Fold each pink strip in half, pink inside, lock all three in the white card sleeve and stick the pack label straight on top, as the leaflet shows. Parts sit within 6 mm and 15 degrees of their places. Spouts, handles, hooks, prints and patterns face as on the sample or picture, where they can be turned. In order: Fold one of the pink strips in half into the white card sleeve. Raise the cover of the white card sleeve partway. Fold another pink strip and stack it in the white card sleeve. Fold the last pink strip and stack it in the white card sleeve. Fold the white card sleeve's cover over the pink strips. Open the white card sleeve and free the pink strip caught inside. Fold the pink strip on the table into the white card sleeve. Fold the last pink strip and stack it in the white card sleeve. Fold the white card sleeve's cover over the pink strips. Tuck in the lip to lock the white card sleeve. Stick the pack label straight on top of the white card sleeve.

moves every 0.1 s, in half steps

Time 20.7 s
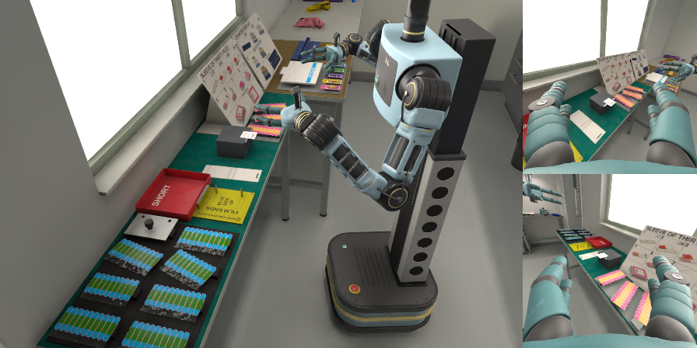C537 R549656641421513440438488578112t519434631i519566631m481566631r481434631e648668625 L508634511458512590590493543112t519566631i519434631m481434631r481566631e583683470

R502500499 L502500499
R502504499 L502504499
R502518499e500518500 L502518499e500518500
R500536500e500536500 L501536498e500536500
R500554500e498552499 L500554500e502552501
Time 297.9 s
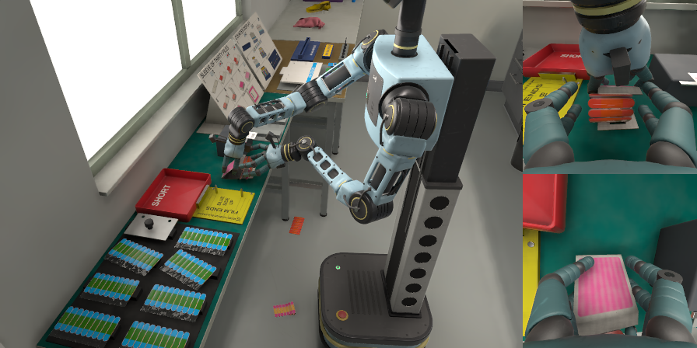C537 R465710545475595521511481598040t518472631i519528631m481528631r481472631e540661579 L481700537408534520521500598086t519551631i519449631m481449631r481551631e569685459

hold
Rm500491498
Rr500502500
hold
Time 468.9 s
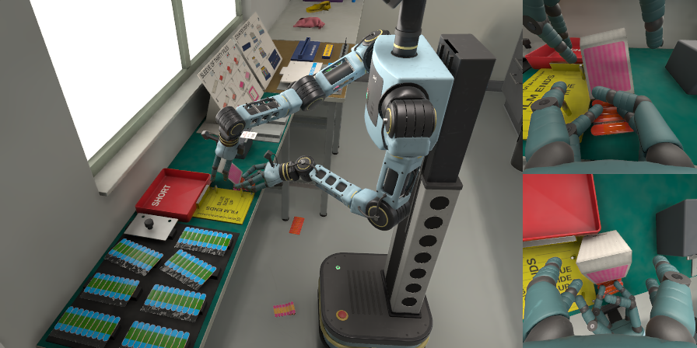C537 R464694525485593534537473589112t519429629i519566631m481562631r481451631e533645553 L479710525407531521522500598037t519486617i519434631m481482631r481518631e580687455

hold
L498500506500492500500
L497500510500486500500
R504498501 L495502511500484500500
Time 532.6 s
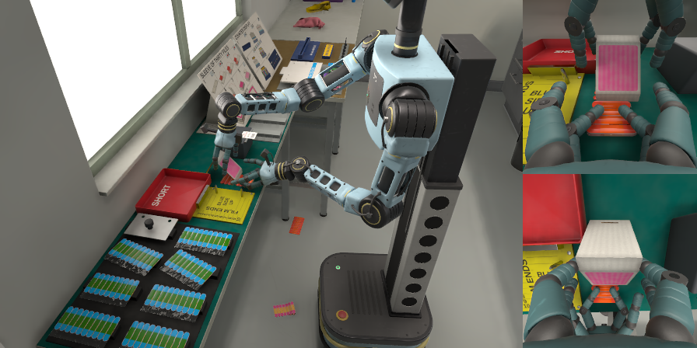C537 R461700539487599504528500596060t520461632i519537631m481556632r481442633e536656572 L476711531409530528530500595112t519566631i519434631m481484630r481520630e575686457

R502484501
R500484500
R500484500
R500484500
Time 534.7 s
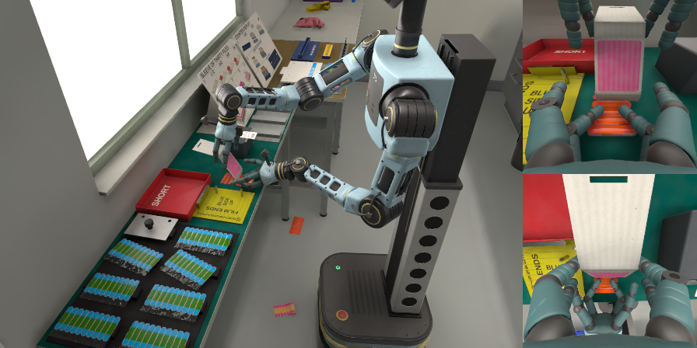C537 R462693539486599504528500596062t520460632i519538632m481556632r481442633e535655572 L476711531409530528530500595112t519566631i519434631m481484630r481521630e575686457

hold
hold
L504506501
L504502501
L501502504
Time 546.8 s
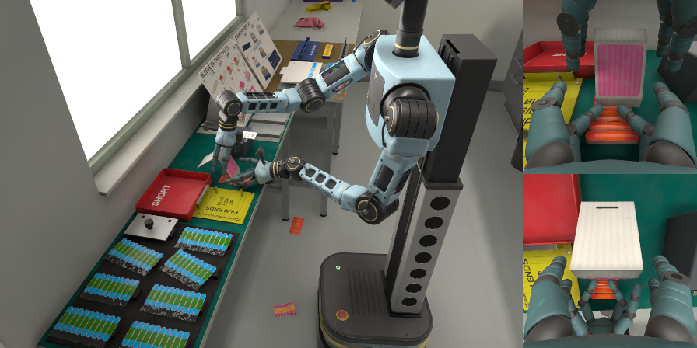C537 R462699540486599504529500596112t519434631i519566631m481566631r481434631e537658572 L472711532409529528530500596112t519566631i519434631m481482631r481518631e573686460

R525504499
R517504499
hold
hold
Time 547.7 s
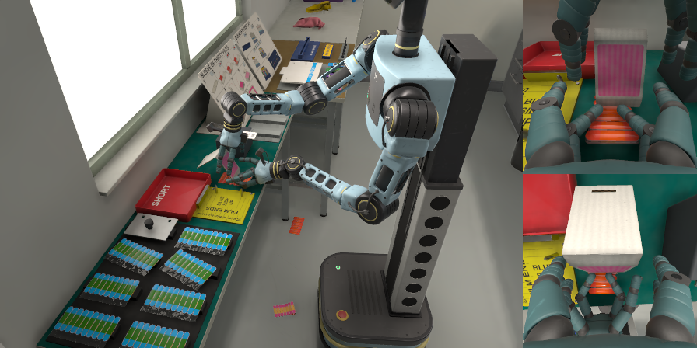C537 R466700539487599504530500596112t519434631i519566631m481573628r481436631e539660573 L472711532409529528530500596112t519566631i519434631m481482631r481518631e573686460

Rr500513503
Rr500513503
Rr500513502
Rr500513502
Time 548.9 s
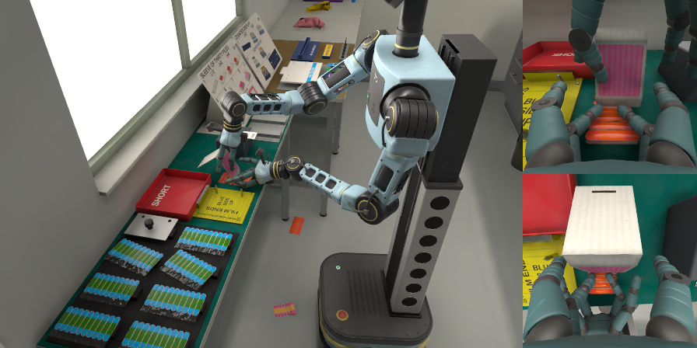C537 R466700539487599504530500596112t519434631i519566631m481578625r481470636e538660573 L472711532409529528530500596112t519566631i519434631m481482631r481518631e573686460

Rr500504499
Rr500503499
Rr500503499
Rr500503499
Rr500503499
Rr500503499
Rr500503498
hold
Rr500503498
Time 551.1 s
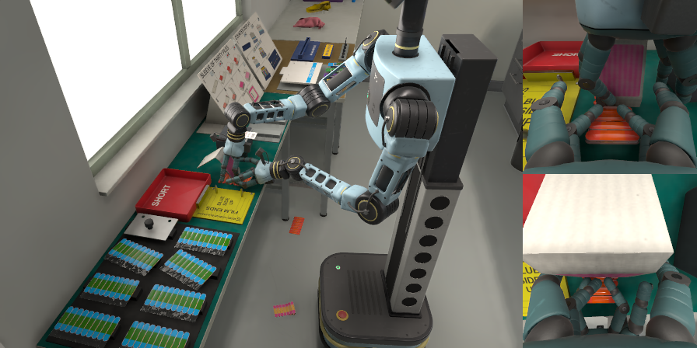C537 R468710539487599504530500596112t519434631i519566631m481578625r481480631e541663574 L472711532409529528530500596112t519566631i519434631m481482631r481518631e573686460

R498512501
R497510503
R495506503
R493506504
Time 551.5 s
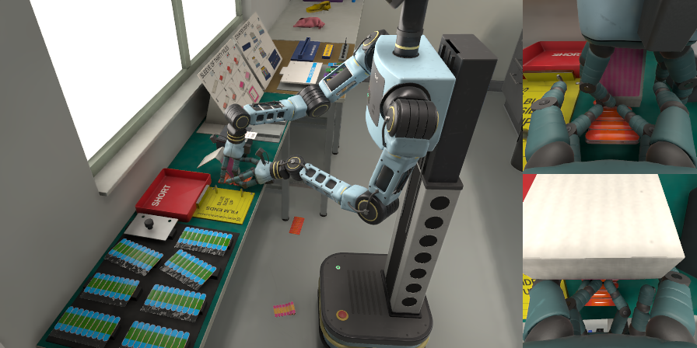C537 R468711539487599504529500596112t519434631i519566631m481578625r481480631e541663574 L472711532409529528530500595112t519566631i519434631m481482631r481518631e573686461

R490506505
R488506507
R485504508
R483506507r500498501 Lm500497501r500498500
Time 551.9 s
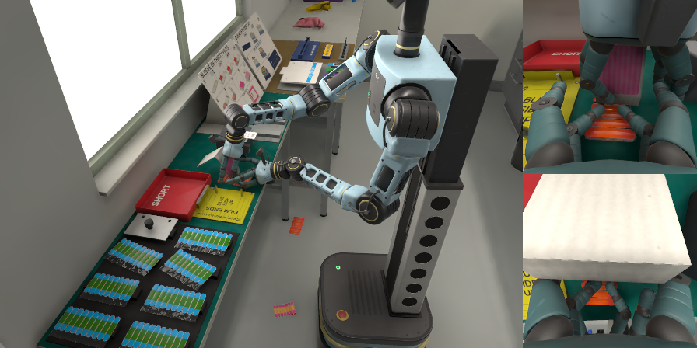C537 R467711539487599504529500596112t519434631i519566631m481578625r481480631e541663573 L473711533409530529530499595112t519566631i519434631m481485630r481519631e573686461

R486506506 Lm500494501r500497500
R488504505 Lm500490502r500496501
R491502503 Lm500489502
Rr500500501 Lm500489502r500501502
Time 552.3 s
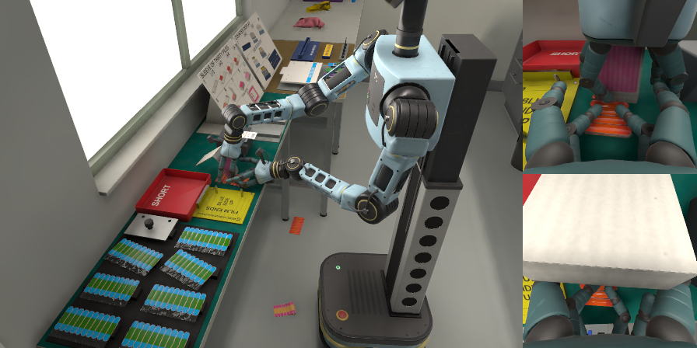C537 R465712540487599504529500596112t519434631i519566631m481579625r481479631e540662573 L472711533409530529530500595112t519566631i519434631m481481631r481515631e573686461

Rr500501500 L501512496499500498500r500503502
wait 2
Rr500501500
Lm500504500r500503499
Lm500506499r500506498
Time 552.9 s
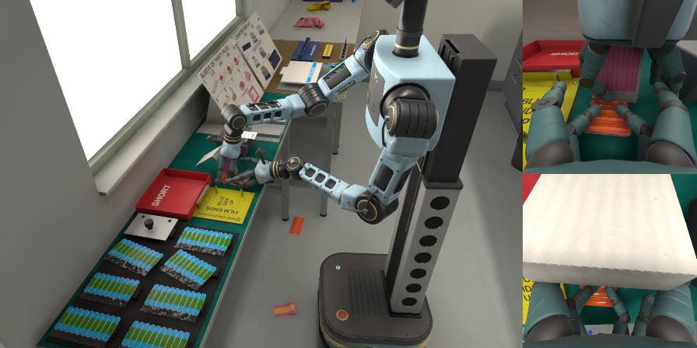C537 R465712540487599504529500596112t519434631i519566631m481579625r481479632e539661573 L472711533409530529530500595112t519566631i519434631m481479632r481516632e572686461

Lm500508498r500507498
Lm500508498r500507498
R499500504 Lm500507498r500506499
R501496502 Lm500505498r500503500
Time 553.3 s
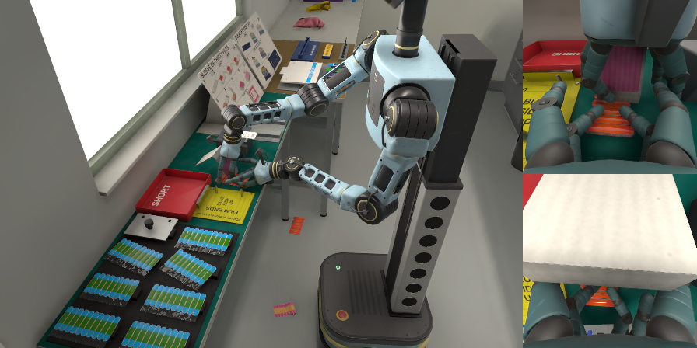C537 R465712539487599504529500596112t519434631i519566631m481579625r481480631e539661573 L472711532409530528530500595112t519566631i519434631m481484631r481522629e572686460

R506494502
R508490500r500501500
R509484499r500501500
R506474500
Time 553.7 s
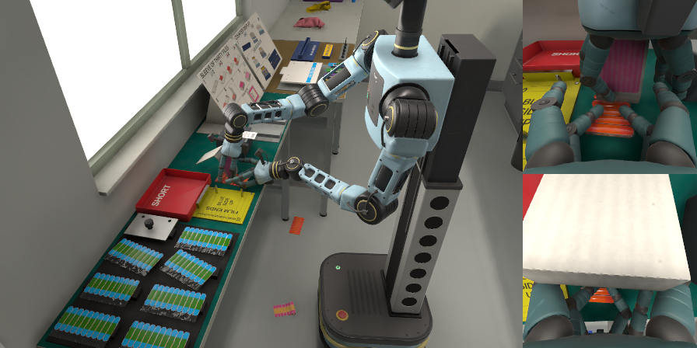C537 R466710539487599504530500596112t519434631i519566631m481579625r481480632e540662573 L472711533409530529530501595112t519566631i519434631m481483630r481521629e572686460

R502464499
R498460499
R498460501
R498464501
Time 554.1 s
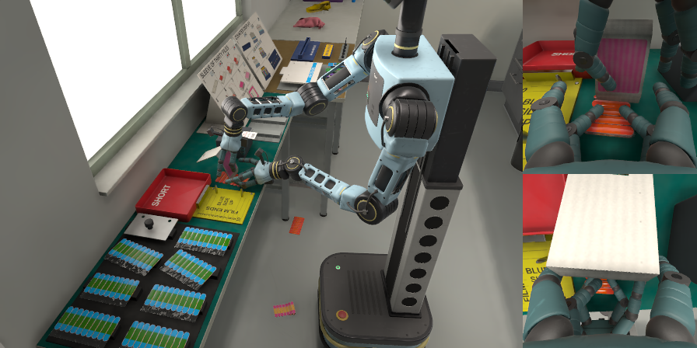C537 R466703539487599504530500596112t519434631i519566631m481579625r481481632e539661574 L472711533409530529530501595112t519566631i519434631m481483630r481521629e572686460

R498472501
hold
hold
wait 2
Rt500506499i500499499m500489505r500488500
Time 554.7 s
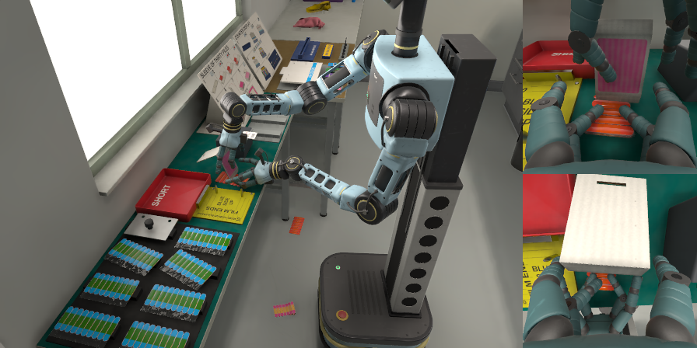C537 R465701539487599504530500596112t519434631i519566631m481579625r481481632e538660574 L472711533409530529530501595112t519566631i519434631m481483630r481521629e573686460

Rm500487506r500482502
Rt500507500i500499499r500482502
Rt500504500i500496500r500482500
Ri500495500r500483499
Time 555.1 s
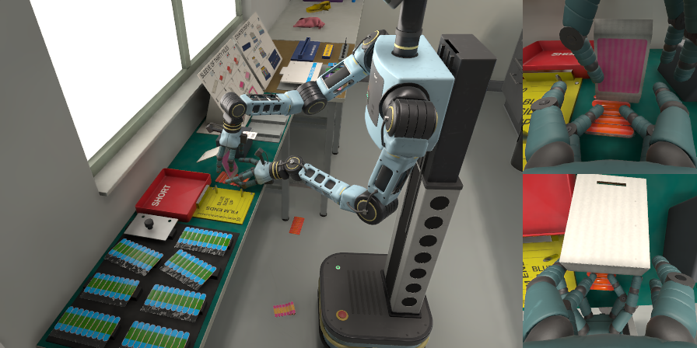C537 R465701539487599504530500596107t519441631i519564631m481567630r481463633e538660574 L472711533409530529530501595112t519566631i519434631m481483630r481521629e573686460

Ri500494500r500486499
Ri500495500r500490500
Rr500493500
Rr500494500
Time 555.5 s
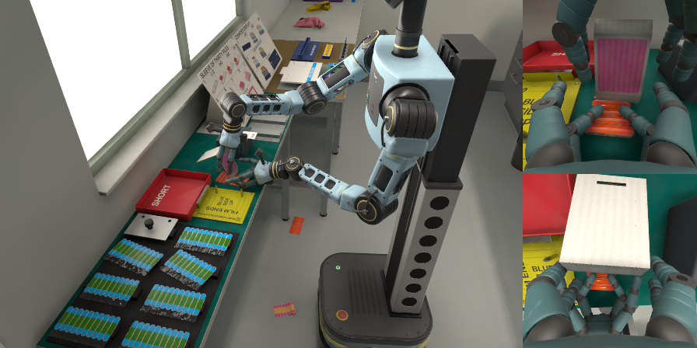C537 R465701539487599504530500596099t519442631i519558631m481566631r481449633e538660574 L472711533409530529530501595112t519566631i519434631m481483630r481521629e573686460

Rr500494500
Rr500494500
Rr500494499
Rr500494499
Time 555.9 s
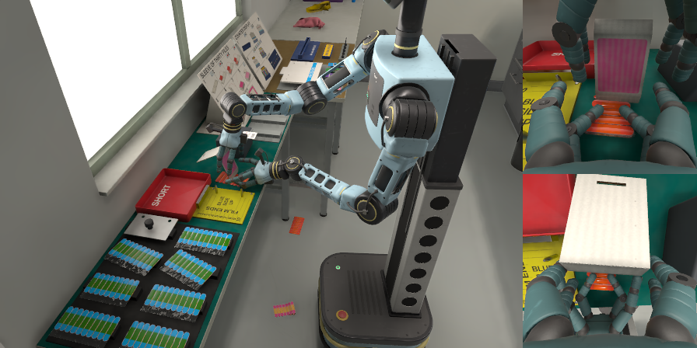C537 R465701539487599504530500596099t519442631i519557631m481566631r481443633e538660574 L472711533409530529530501595112t519566631i519434631m481483630r481521629e573686460

Rr500494499
R499494502500502500500r500498500
R494484500500504500500r500499500
R489474501500508500500r500498500
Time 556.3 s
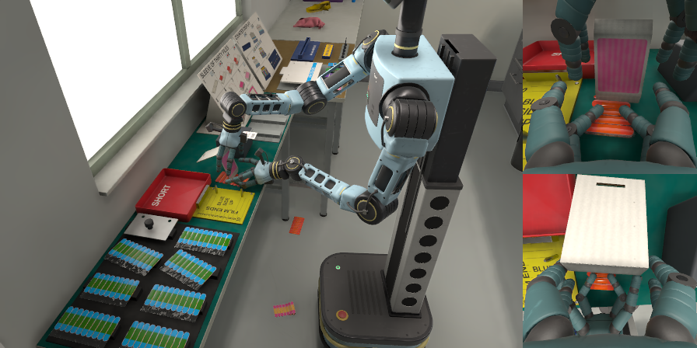C537 R465700539487599504530500595099t519442631i519557631m481566631r481438632e538660573 L472711533409530529530501595112t519566631i519434631m481483630r481521629e573686460

R485468500500508500500r500498500
R485468500500508500500
R487470500500508500500r500497499
R492476500
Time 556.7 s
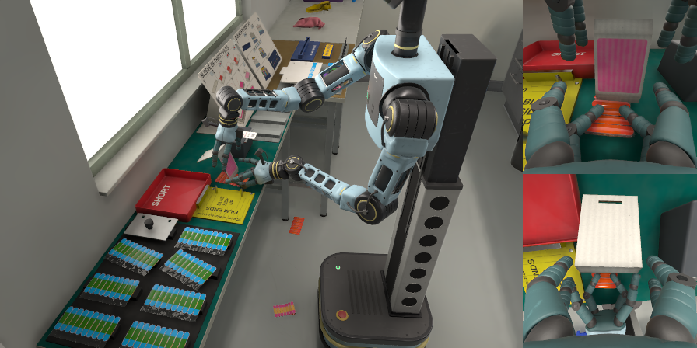C537 R463695539487599505535500594099t519442631i519557631m481566631r481436632e536656572 L472711533409530529530501595112t519566631i519434631m481483630r481521629e573686460

R496486501
hold
hold
hold
Rt500510501i500493501
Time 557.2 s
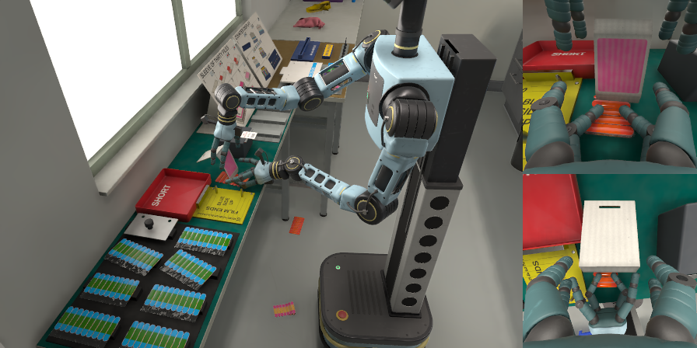C537 R462693539487599505536500593098t519443631i519557631m481566631r481434631e535655571 L472711533409530529530501595112t519566631i519434631m481483630r481521629e573686460

Rt500512502
Rt500512501i500493501
Rt500510500i500493501
Rt500507500i500493501
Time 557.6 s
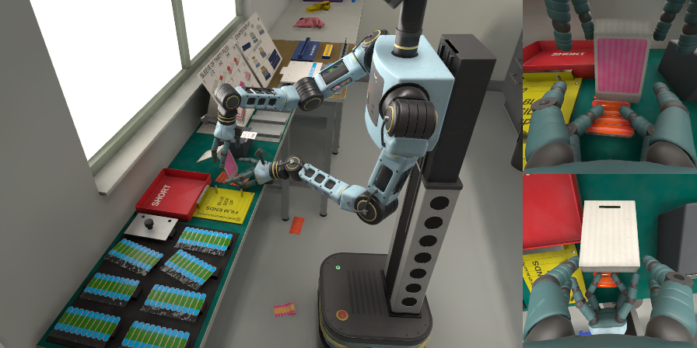C537 R462693539487599505536500593076t519457632i519549632m481566631r481434631e535655571 L472711533409530529530501595112t519566631i519434631m481483630r481521629e573686460

Rt500507499i500493501
Rt500506499i500493500
Rt500505499
Rt500506499i500496500
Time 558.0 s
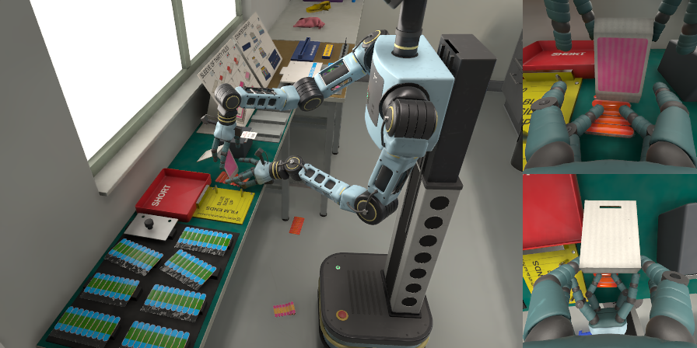C537 R462693539487599505536500593064t519462631i519542632m481566631r481434631e535655571 L472711533409530529530500595112t519566631i519434631m481484630r481521629e573686460

Rt500506499i500496500
Rt500507498
Rt500507498i500496499
Rt500507499i500496500
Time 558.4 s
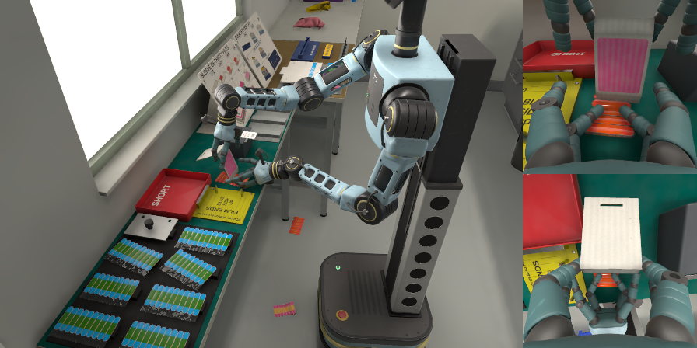C537 R462693539487599505536499593060t519465630i519541632m481566631r481434631e535655571 L472711533409530529530500595112t519566631i519434631m481484630r481521629e573686460

Rt500506500i500495500
Rt500505501i500493500
R503494503t500503502
R508490500
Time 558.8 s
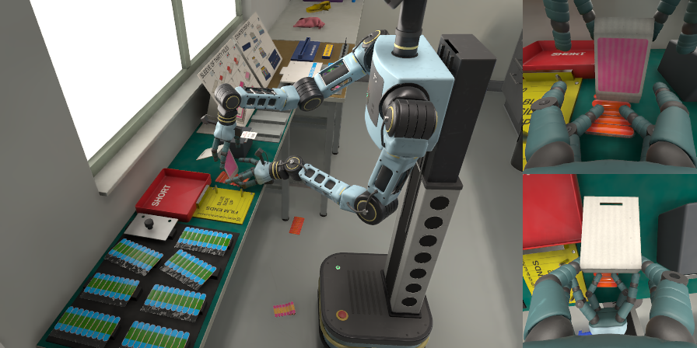C537 R462693539487599506536499593060t519464632i519540632m481566631r481434631e535655571 L472711533409530529530500595112t519566631i519434631m481484630r481521629e573686460

R513486498t500503502i500493500
R518484497
R518482497
R518482497
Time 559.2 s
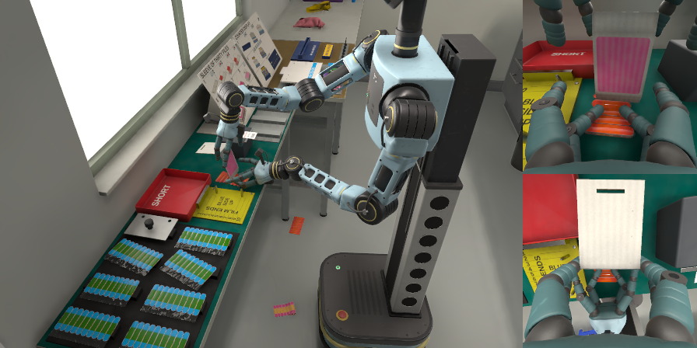C537 R464691538487599505536500593061t519462633i519539632m481566631r481434631e536656572 L472711533409530529530500595112t519566631i519434631m481484630r481521629e573686460

R518484495e502502507
R518486495
R516486495
R516486496 Lm500497501r500493502
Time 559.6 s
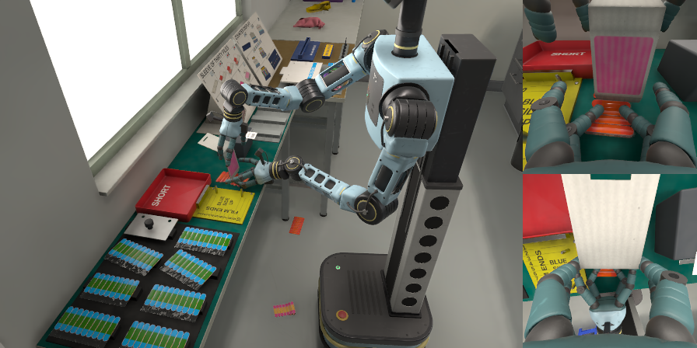C537 R468689537488599505536500593062t519461633i519539632m481566631r481434631e536657573 L472711533409530529530500595112t519566631i519434631m481484630r481521629e573686460

R516484496 Lm500495502
R513484498 L504512499m500494503r500492502
R513486498 Lm500494502r500492502
R511488497 Lm500496501
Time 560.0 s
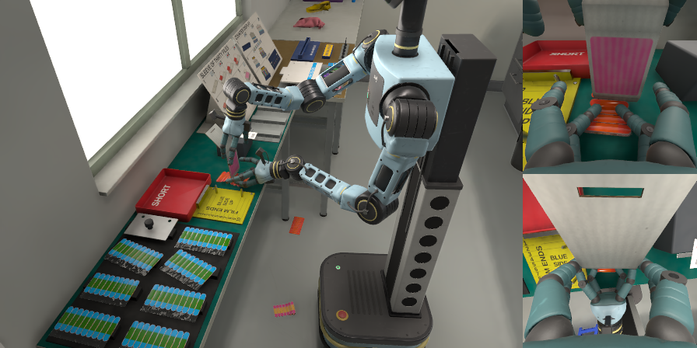C537 R470687536488599505536500593062t519461634i519539632m481566631r481434631e537658573 L472711533409530529531500595112t519566631i519434631m481480632r481515632e573686460

Lm500498500r500496501
hold
R502496501
hold
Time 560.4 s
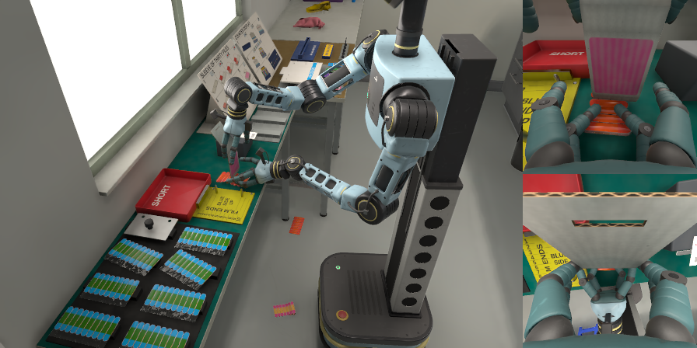C537 R471686536488599505536500593062t519461634i519539632m481566631r481434631e537658573 L473711533409530530531499595112t519566631i519434631m481479632r481514633e573686460

hold
hold
R493502504
R486506506
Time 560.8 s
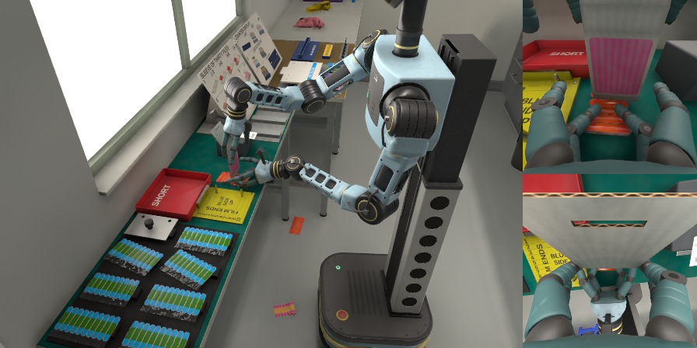C537 R471686536488599505536500593062t519461634i519539632m481566631r481434631e537658573 L473711533409530530531499595112t519566631i519434631m481479632r481514633e573686460

R481510509
R481512509
R478512510
R478512510499502502500
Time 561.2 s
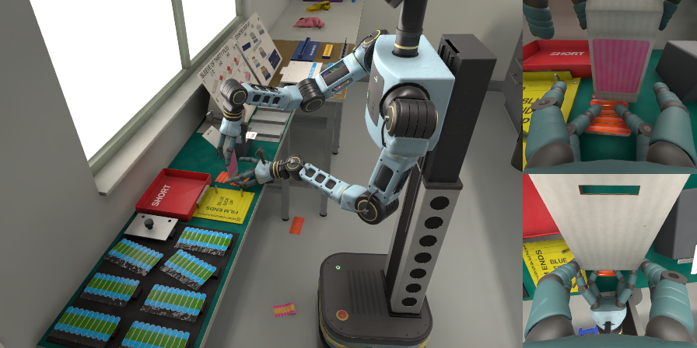C537 R467689537488599505536500593062t519461633i519539632m481566631r481434631e536657572 L472711533409530529531499595112t519566631i519434631m481480632r481515633e573686460

R478512510
R481512509
hold
hold
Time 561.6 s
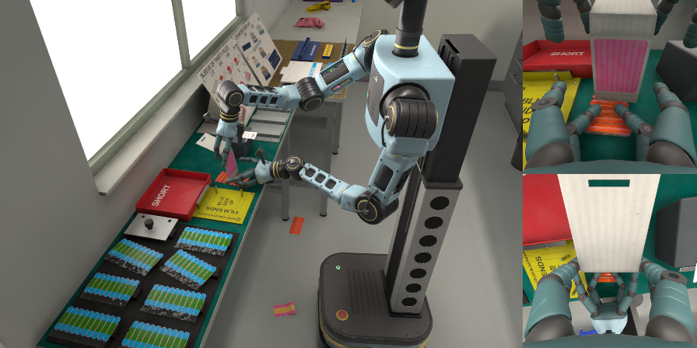C537 R464690539487599505537500593061t519461633i519538632m481566631r481434631e535656572 L472711533409530529531499595112t519566631i519434631m481480632r481515633e573686460

hold
R499502502
hold
hold
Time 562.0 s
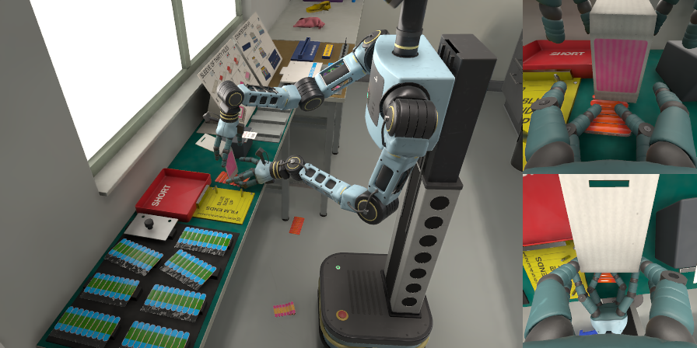C537 R464690539487599505537500593061t519461633i519538632m481566631r481434631e535656572 L472711533409530529531499595112t519566631i519434631m481480632r481515633e573686460

hold
Rt500496501i500507500
Rt500502502i500503500
Rt500503502i500503500
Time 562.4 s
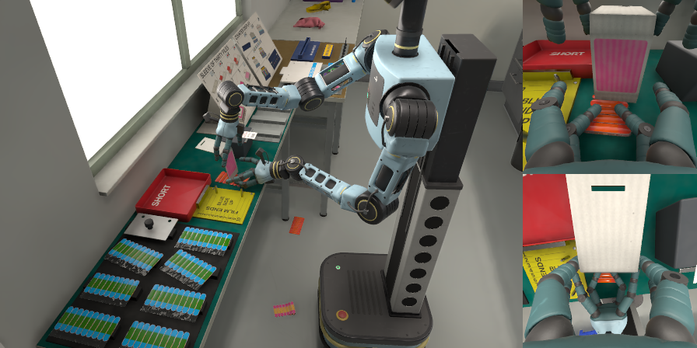C537 R464690539487599505537500593067t519459635i519542632m481566631r481434631e535656572 L472711533409530529531499595112t519566631i519434631m481480632r481515633e573686460

R500504500t500503502i500502501
Rt500503502
Rt500502501
Rt500499501i500502500
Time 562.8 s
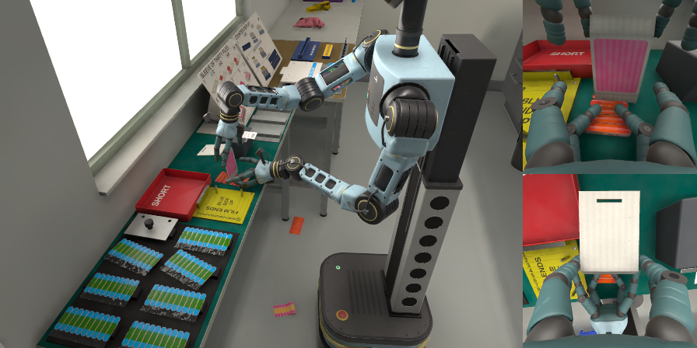C537 R464691539487599505537500593069t519459636i519543633m481566631r481434631e535656572 L472711533409530529531499595112t519566631i519434631m481480632r481515633e573686460

Rt500495500i500503500
Rt500491499
Rt500488498
Rt500488498i500502500
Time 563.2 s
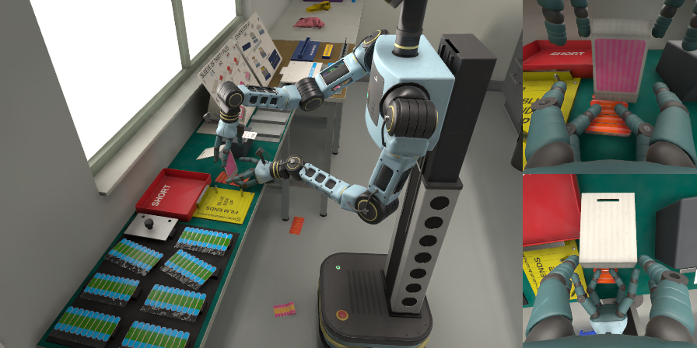C537 R464691539487599505537500593081t519449635i519546633m481566631r481434631e536656572 L472711533409530529531499595112t519566631i519434631m481480632r481514633e573686460

Rt500489497i500504500
Rt500490497i500504500
Rt500492497i500505499
Rt500494498i500505499
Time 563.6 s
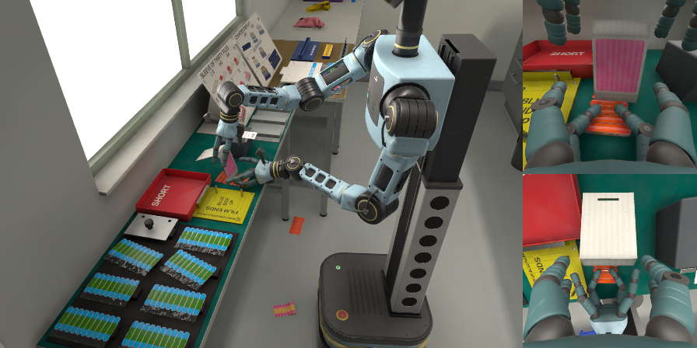C537 R464691539487599505537500593097t519437632i519550633m481566631r481434631e536656572 L472711533409530529530499595112t519566631i519434631m481480632r481514633e573686460

hold
R499500498
Ri500502500
hold
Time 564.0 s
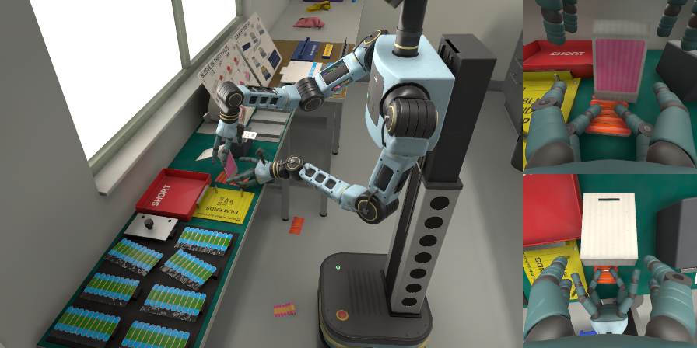C537 R464691539487599505537500593103t519435631i519553632m481566631r481434631e535656572 L472711533409530529530499595112t519566631i519434631m481480632r481514633e573686460

hold
R491500501501500502500t500499500i500505500
R482500505503500505500i500505500
R472502508504500507500i500506500
R470502510503500509500i500506499
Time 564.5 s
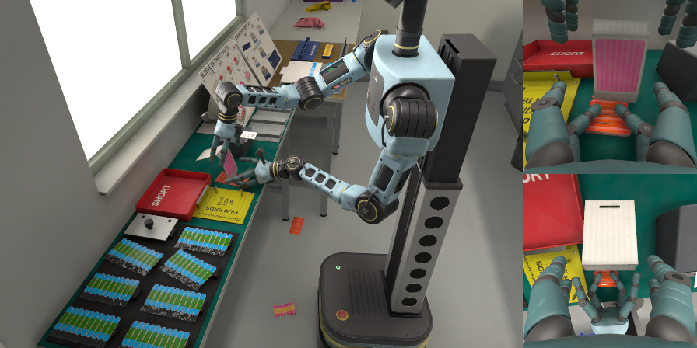C537 R462691539485599506537500593108t519434631i519558632m481566631r481434631e535655571 L472711533409530529530499595112t519566631i519434631m481480632r481514633e573686460

R469502512503500509500i500506499
R469502512503500509500i500506499
R472502510503500509500
R474502509504502507500
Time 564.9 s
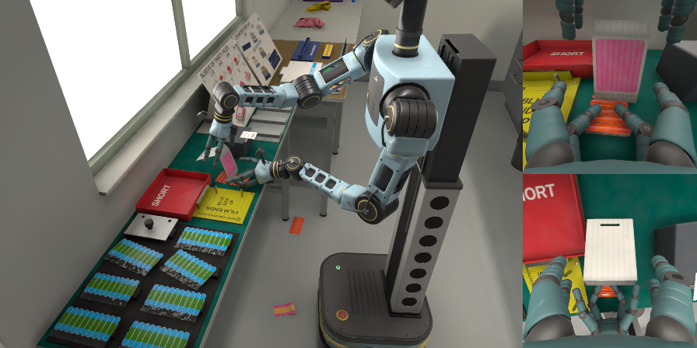C537 R456691541480598508537500593112t519434631i519565631m481566631r481434631e534653571 L472711533409530529530499595112t519566631i519434631m481480632r481514633e573686460

hold
R491500503
R498500501499500502500
hold
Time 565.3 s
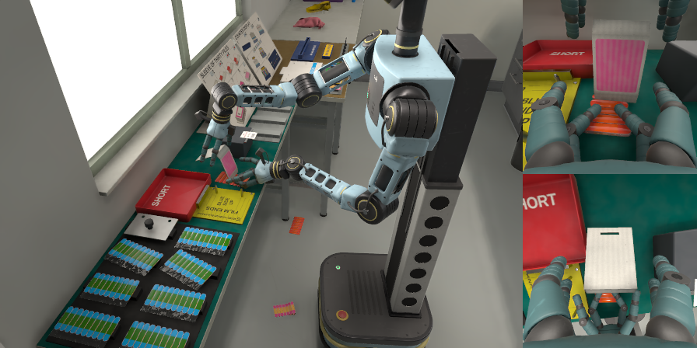C537 R454691542478597509538500593112t519434631i519566631m481566631r481434631e533652571 L472711533409530529530499595112t519566631i519434631m481480632r481514633e573686460

hold
hold
Rt500506499i500498499m500497500r500504500
Rt500513502i500488503m500488503r500512503
Rt500524504i500482505m500487503r500513503
